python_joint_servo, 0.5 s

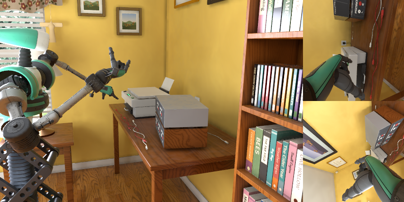R joints 34 60 -13 121 -48 18 -75, 497 -150 1319, 14 64 76, 74 45 -51, 72, tips 15 -12 123, 15 106 124, 6 44 74, -10 40 66, -21 39 60. L joints 11 110 -42 93 19 -10 43, 457 677 948, 23 67 -71, -95 30 -2, 72, tips 15 12 123, 15 -106 124, 6 -43 74, -10 -40 66, -21 -39 60. Torso joints 269. Base. Camera 429 -1391 1380, 17 96 -22, 99 -17 0
right.servo_j([0.599, 1.047, -0.231, 2.114, -0.841, 0.323, -1.316])
right.gripper.move(0.072)
right.move_thumb(0.015, -0.012, 0.123)
right.move_index(0.015, 0.106, 0.124)
right.move_middle(0.006, 0.044, 0.074)
right.move_ring(-0.010, 0.040, 0.066)
right.move_little(-0.021, 0.039, 0.060)
left.servo_j([0.192, 1.921, -0.728, 1.624, 0.333, -0.182, 0.743])
left.gripper.move(0.072)
left.move_thumb(0.015, 0.012, 0.123)
left.move_index(0.015, -0.106, 0.124)
left.move_middle(0.006, -0.043, 0.074)
left.move_ring(-0.010, -0.040, 0.066)
left.move_little(-0.021, -0.039, 0.060)
torso.move(0.269)
base.move(0.000, 0.000, 0.000)

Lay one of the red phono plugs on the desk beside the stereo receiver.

right.servo_j([0.387, 1.165, -0.436, 2.224, -0.242, -0.233, -0.603])
right.move_index(0.016, 0.106, 0.124)
left.servo_j([0.192, 1.920, -0.728, 1.624, 0.332, -0.183, 0.742])
left.move_index(0.016, -0.106, 0.124)
